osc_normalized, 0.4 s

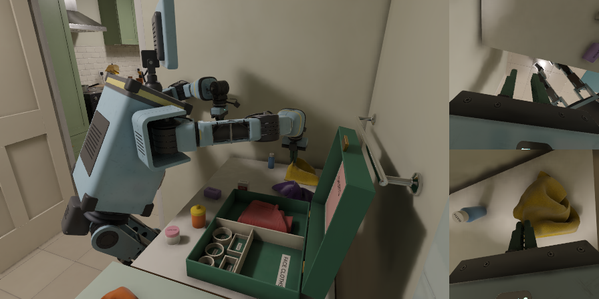R 696 -249 886, 15 10 -98, 49 -87 -1, 4. L 447 22 1014, 1 0 -100, -82 -58 0, 29. Base. Camera -236 -1012 1389, 53 77 -36, 82 -57 0

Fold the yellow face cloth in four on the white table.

[-0.059, -0.035, 0.411, 0.007, 0.002, -0.048, 1.00, 0.000, 0.000, 0.000, 0.000, 0.000, 0.000, 0.47, 0.000, 0.000, 0.000]
